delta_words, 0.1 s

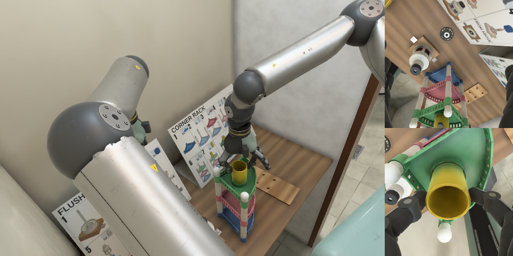R 75 622 528, 0 100 0, 98 0 18, 43, tips 0 -32 145, 23 82 143, 0 28 146, -23 83 143. L -217 540 519, 0 100 -1, -3 1 100, 126, tips 0 76 145, 23 -74 147, 0 -74 147, -23 -74 147. Base. Camera 916, -8 64 76, 99 12 0

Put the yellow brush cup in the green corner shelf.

R down 1 open 2t500499500i500499500m500501500r500498501 L right 0 B500500500
